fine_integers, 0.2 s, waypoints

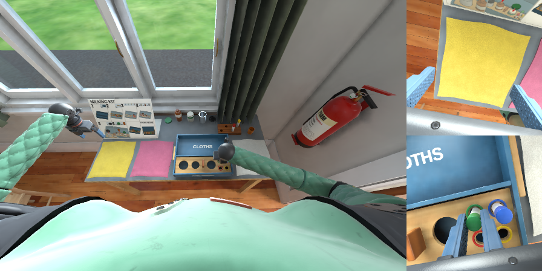R 468 -111 101, 26 1 -97, 1 -100 -1, 19. L 563 665 212, 0 0 -100, 0 -100 0, 110. Base. Head 0 57. Camera 128 4 902, 54 0 -84, 0 -100 0
46754,-11062,10103,-31096,-82,-4034,1920,56266,66464,21247,31399,0,-35,11000,0,0,0,-14,9990

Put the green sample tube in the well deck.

46752,-11064,10098,-31110,-84,-4006,3420,56257,66466,21249,31410,-1,-42,11000,2,-6,-3,2,9985
